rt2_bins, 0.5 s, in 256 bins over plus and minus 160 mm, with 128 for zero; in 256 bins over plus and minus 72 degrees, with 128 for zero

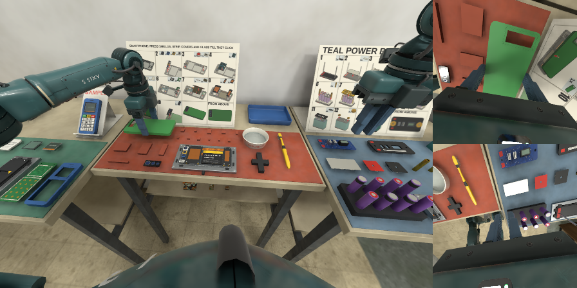R 434 -308 162, -1 0 -100, 0 -100 0, 15. L 563 281 48, 0 0 -100, 100 -1 0, 79. Base. Camera 112 7 389, 73 6 -68, 8 -100 0

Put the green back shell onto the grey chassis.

0 128 128 128 128 128 128 219 87 45 129 128 128 128 80 128 128 128
